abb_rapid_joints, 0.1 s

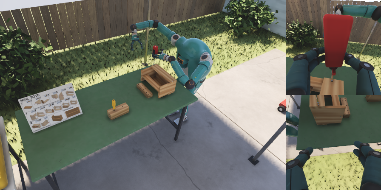R joints 88 105 -67 85 142 -82 1, 466 -416 250, 10 60 -80, 99 -5 9, 106, tips 0 -62 146, 12 61 147, -12 61 146. L joints 79 39 -42 123 66 -40 103, 414 -148 311, 15 -97 -21, -99 -15 1, 35, tips 0 28 146, 12 -24 145, -12 -24 145. Torso joints 424. Base. Camera 1506 1246 1359, -42 -60 -68, -84 53 5
T_ROB_R: MoveAbsJ [87.7,105.2,-66.8,84.6,141.9,-82.4,1.2], vmax, fine, tool0;
T_ROB_R: g_MoveTo 106.3;
T_ROB_R: Set_thumb [0.0,-62.5,145.6];
T_ROB_R: Set_index [11.5,60.7,146.9];
T_ROB_R: Set_middle [-11.5,61.1,146.5];
T_ROB_L: MoveAbsJ [79.3,39.2,-42.4,122.7,65.7,-39.8,103.2], vmax, fine, tool0;
T_ROB_L: g_MoveTo 35.0;
T_ROB_L: Set_thumb [0.0,27.8,145.5];
T_ROB_L: Set_index [11.5,-24.3,144.8];
T_ROB_L: Set_middle [-11.5,-24.1,144.9];
Set_torso [424.1];
Set_base [0.0,0.0,0.0];

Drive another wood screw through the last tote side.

T_ROB_R: MoveAbsJ [87.8,105.1,-66.8,84.4,141.8,-82.6,1.2], vmax, fine, tool0;
T_ROB_R: g_MoveTo 106.6;
T_ROB_R: Set_thumb [0.0,-63.2,145.5];
T_ROB_R: Set_index [11.5,61.1,146.9];
T_ROB_R: Set_middle [-11.5,60.5,147.1];
T_ROB_L: MoveAbsJ [79.1,39.3,-43.2,122.1,66.7,-39.7,102.0], vmax, fine, tool0;
T_ROB_L: g_MoveTo 20.0;
T_ROB_L: Set_thumb [0.0,-12.3,125.5];
T_ROB_L: Set_index [11.5,6.6,131.0];
T_ROB_L: Set_middle [-11.5,8.6,130.2];
